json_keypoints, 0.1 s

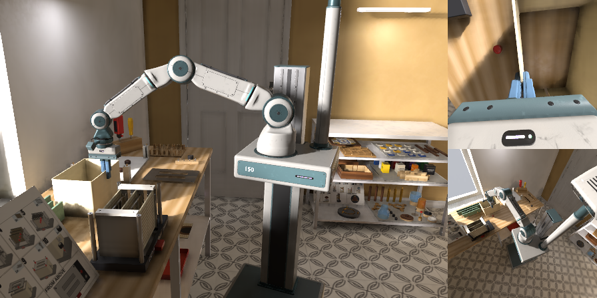R 308 -606 124, 0 0 -100, 27 -96 0, 3. Base. Camera 1325 303 623, -89 -36 -29, -38 92 1
{"arm": {"points": [307.9, -606.2, 243.6, 304.5, -595.1, 123.6, 310.6, -617.1, 123.6]}, "base": [0.0, 0.0, 0.000]}

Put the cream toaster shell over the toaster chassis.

{"arm": {"points": [308.0, -606.6, 265.4, 304.9, -596.7, 145.4, 310.3, -616.0, 145.4]}}
